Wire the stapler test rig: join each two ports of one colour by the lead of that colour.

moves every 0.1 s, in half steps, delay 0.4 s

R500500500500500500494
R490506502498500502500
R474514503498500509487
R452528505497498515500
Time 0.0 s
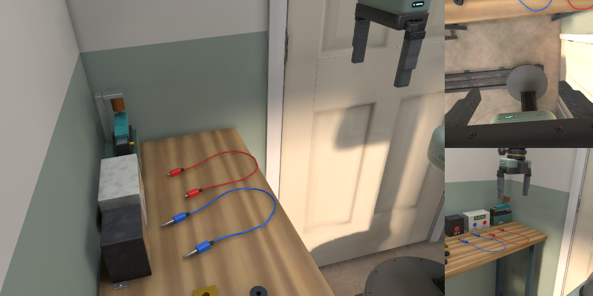C533 R563556392500600500477500597110e646478423

R430540507496498519486
R416548508492498524500
R410550509493496528485
R408550510494496530500
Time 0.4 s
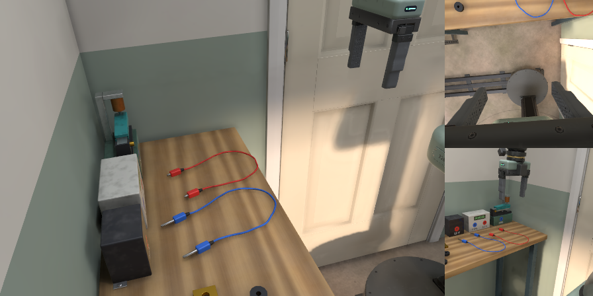C533 R559558392495600499477500597091e645478422

R406552510491498528486
R408550510491498528500
R408550510494496530487
R412548509493496528500
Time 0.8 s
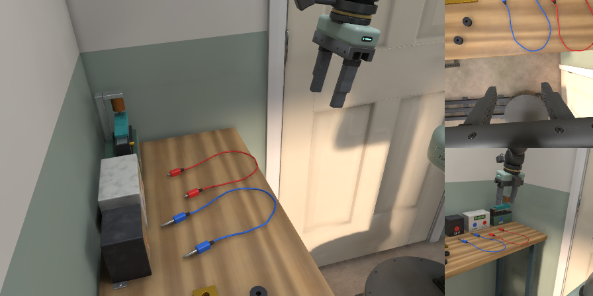C533 R540569394477597494475500597062e637480419

R414546511493498526495
R430536507494498524500
R452524505495498517500
R474512503
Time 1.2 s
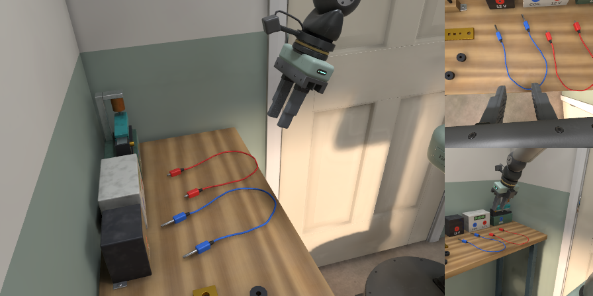C533 R517582397456589487472500596035e621484416

R490504500499500504500
hold
R502500500
hold
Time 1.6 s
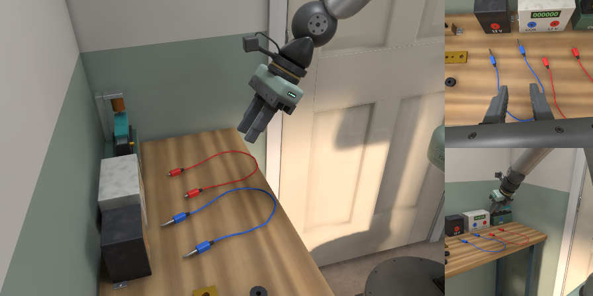C533 R506588398446582483471500596030e611488418

R491508498500498500500
R477522496500494500500
R456542494500492500500
R439558489500488500500
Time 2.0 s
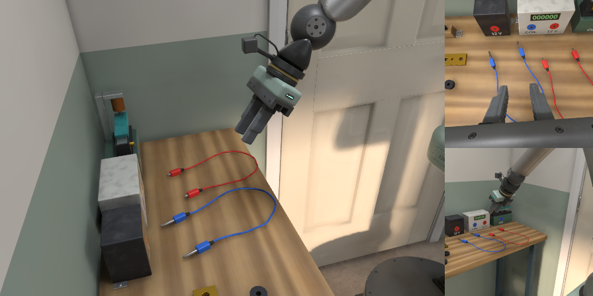C533 R506588398445582483471500596030e612488418

R430568485500484500500
R424572488500484500500
R424572488500484500500
R428572487500484500500
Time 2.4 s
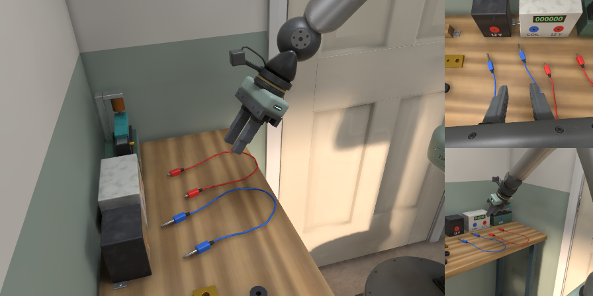C533 R499594397446582481466500594030e605491420

R441558489500488502500
R458540492498492502500
R476520494
R490508502500498500500
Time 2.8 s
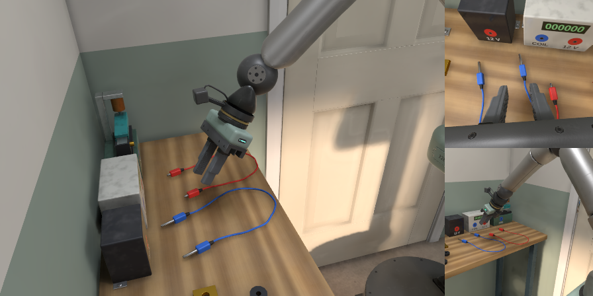C533 R482611394449582474455500589030e585506424

hold
hold
R500502498500500500497
R495512495500498500497
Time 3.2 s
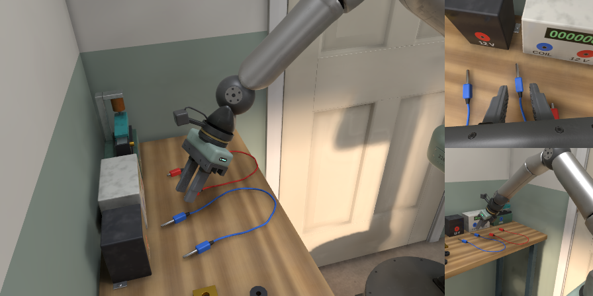C533 R474618393450582471450500587030e575518426

R490528492
R488542490500498500500
R486548491500496500500
R491542494
R493530497
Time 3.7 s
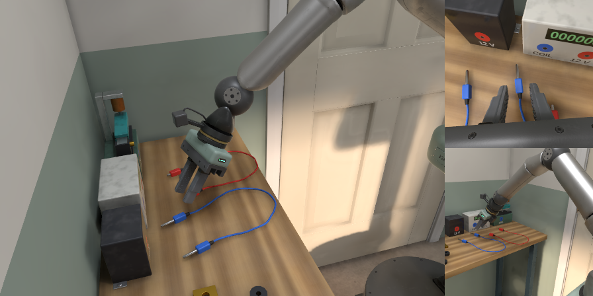C533 R473620392451582471449500586030e573521426

R498516498
hold
hold
R500498500500500500473
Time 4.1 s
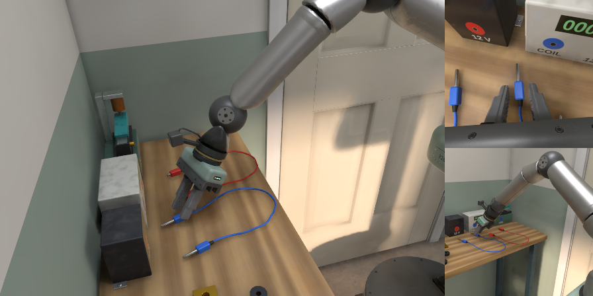C533 R471630390452582470447500585027e569528426

hold
hold
hold
hold
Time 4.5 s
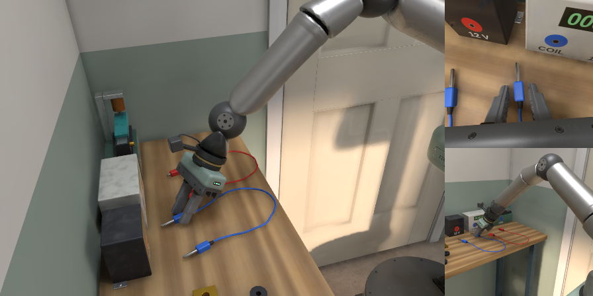C533 R471631390452582470447500585027e569528426

hold
R500482502
R500466508
R490462534500506500500
R480472565500510500500
R474484585500514500500
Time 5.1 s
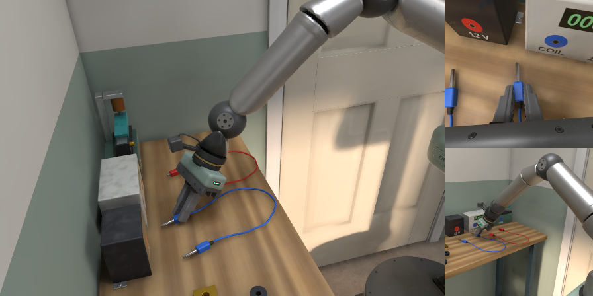C533 R471631390452582470447500585013e569527426

R472498595500516500500
R472504599500516500500
R471502601500516502500
R470502599500516502500
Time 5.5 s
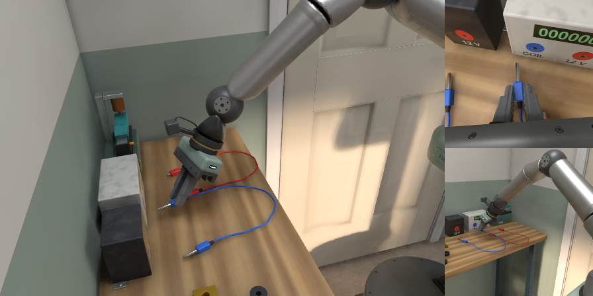C533 R468624398450582472451500587013e571525429

R472504597500516500500
R474502595500516500500
R474502587500514500500
R480502565500512500500
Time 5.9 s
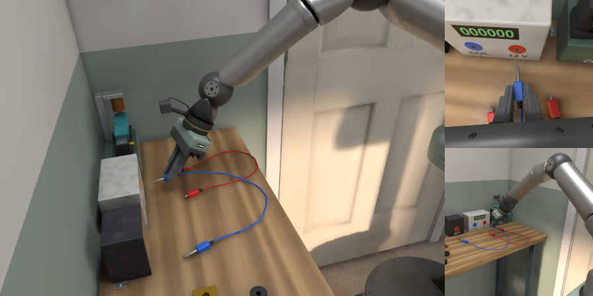C533 R461624423447582479463500593013e569529438

R488502541500508500500e494514501
R496500519
hold
hold
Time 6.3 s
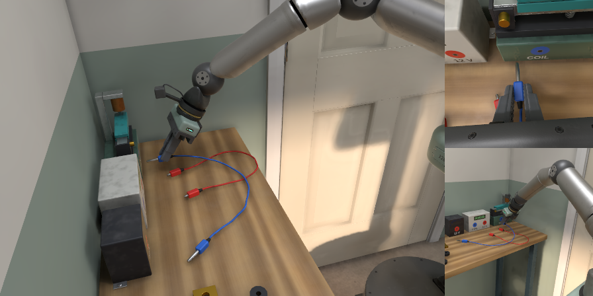C533 R456624441445582484473500596013e568534443

R500500500
R498498500
R492494500
R483490497
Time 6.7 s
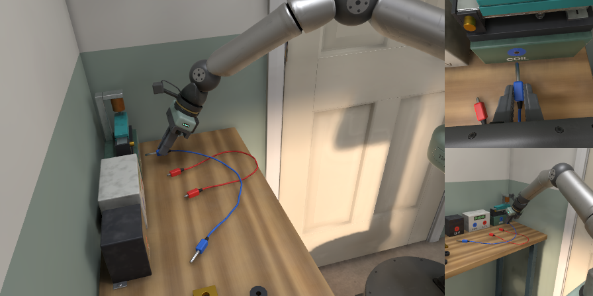C533 R454624446444582486476500597013e567536443

R481494496
R481498496
R481500496
R481500496
R479500496
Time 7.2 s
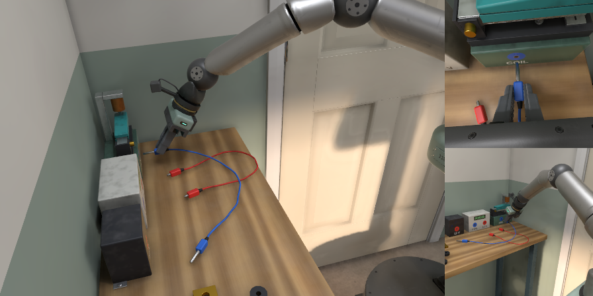C533 R452623446445582486476500597013e566538442

R476500494
R472502493
R472502493501502504500
R470504494
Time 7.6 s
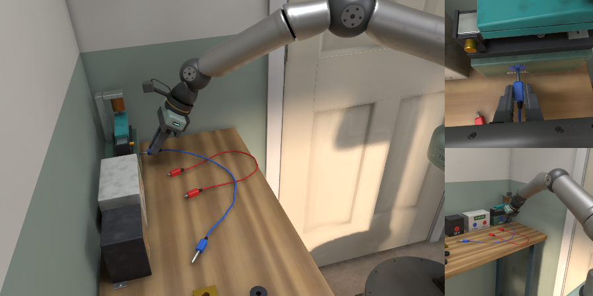C533 R448623445445582486476500597013e564542441

R475506495499500504500
R475506495
hold
hold
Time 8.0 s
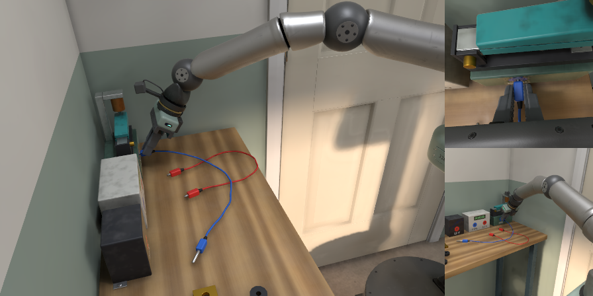C533 R443623444445582487477500597013e561550439

R481504498
R489504498501500506500
R496502499
R502500500500500502500
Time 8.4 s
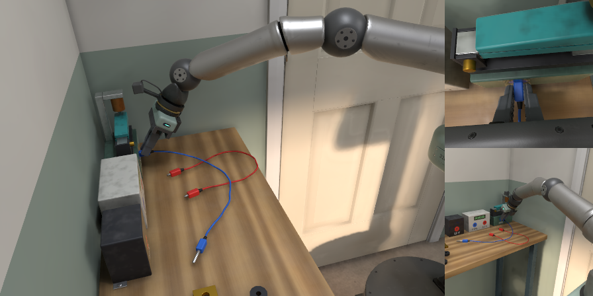C533 R443623444446583486476501597013e561551439

R502500502
hold
hold
R502500502500500500517
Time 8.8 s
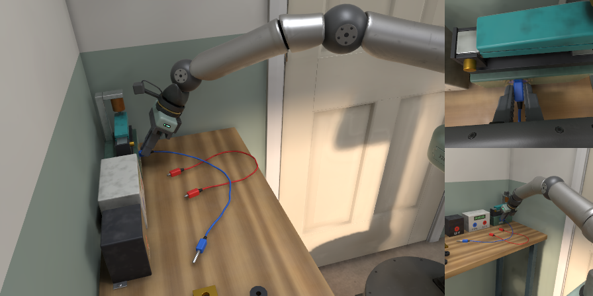C533 R443623444444582487476500597013e562548439

hold
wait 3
R502500500
hold
hold
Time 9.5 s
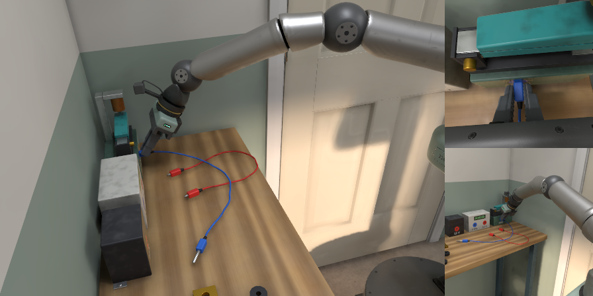C533 R444623444444582487476500597027e562548440

hold
R509482502
R518464500500498500500
R532458477500490500500
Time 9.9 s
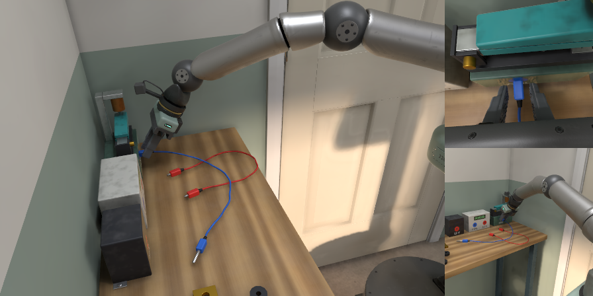C533 R444623444444582487477500597030e562548440

R545468448500478500500
R549482425500470500500
R546496414500466500500
R546506410500464498500
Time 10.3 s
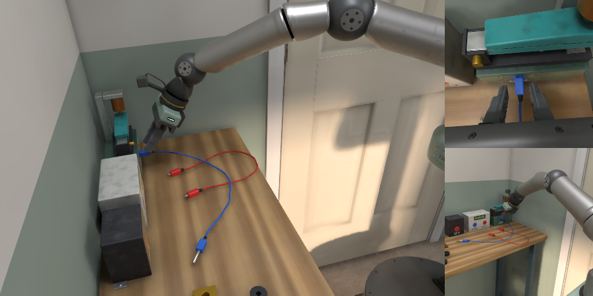C533 R447618444444582486475500597030e564543440

R546504410500464498500
R548504409500464500500
R548506409500462500500
R546506412500462498500
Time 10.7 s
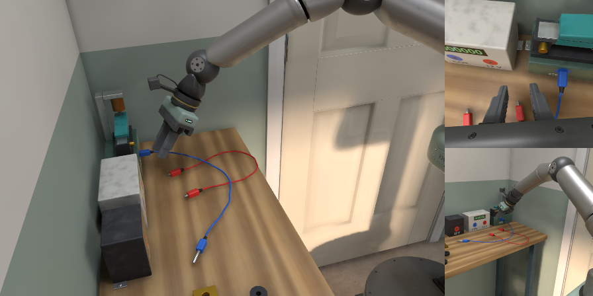C533 R457615427449582473453499588030e569530441

R546506410498464498500
R548504409498464500500
R548504411500464500500
R546506414500466500500
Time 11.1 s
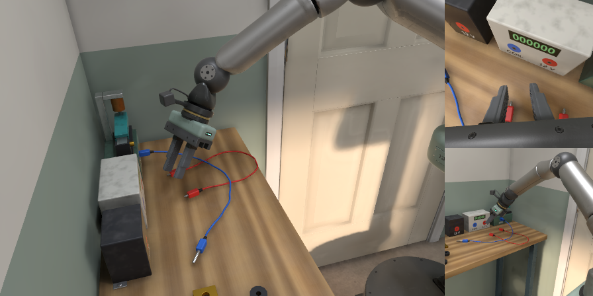C533 R469616404460582459427499569030e572526440

R544506420500468500500
R533504441500476498500
R521502461500484498500
R511500482500492500500
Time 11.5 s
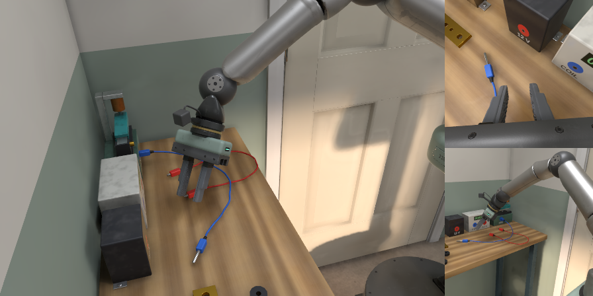C533 R480617384473582450412499547030e571525437

hold
R500500500
hold
R500502500
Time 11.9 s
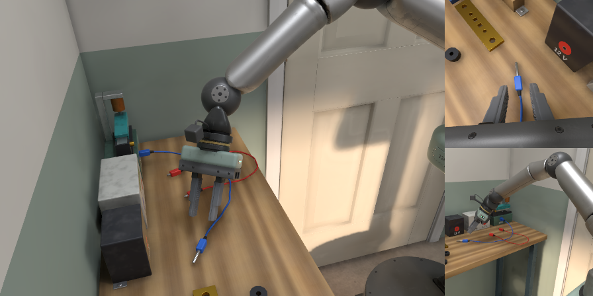C533 R485618374480582446406500534030e571526435

R497514494
R493530487500498500496
R491544483
R491550483
R495544487
R498532492
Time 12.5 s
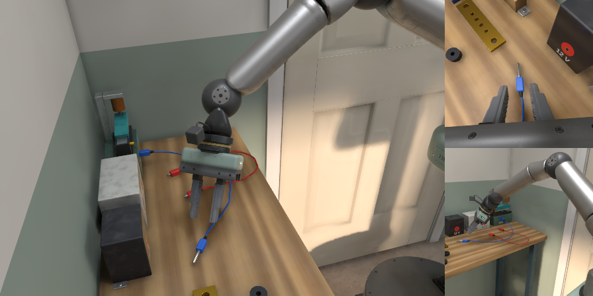C533 R485620373480582446406500534027e569529434

R500516498
hold
hold
R500500500500500500474
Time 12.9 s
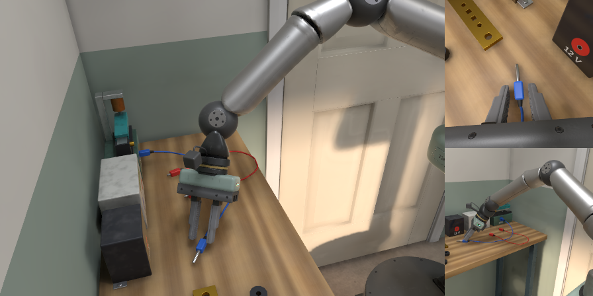C533 R483629370481582446406500533026e566534432

hold
hold
hold
hold
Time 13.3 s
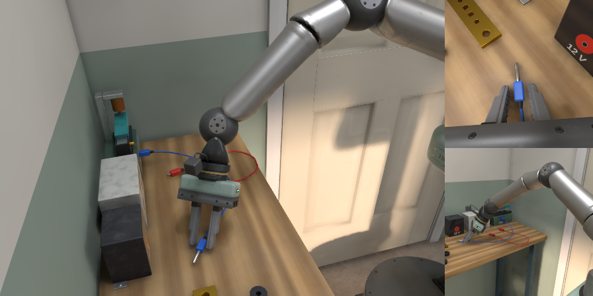C533 R483631370481582446406500533026e566536432

hold
R500480500
R498462502500502500500
R491462514500514500500
R482474524500526500500
R479486529498532500500
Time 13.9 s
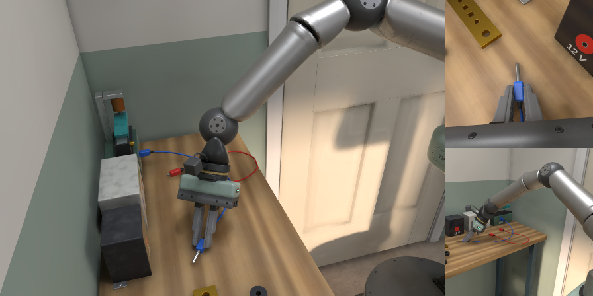C533 R483631370481582446406500533013e566535432

R479496530500534500500
R478500535500536500500
R480502532500536500500
R478502533500534500500
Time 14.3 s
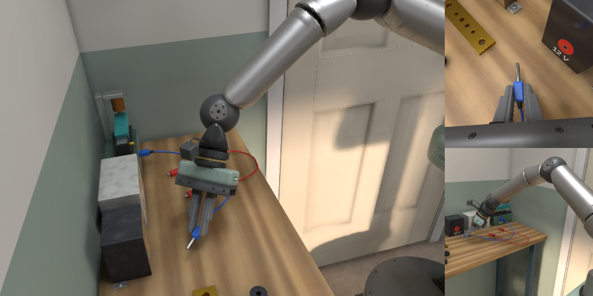C533 R481623374473582449411500546013e569529432

R478502533500534500500
R478502535500536500500
R480502534502536500500
R482502532502536500500
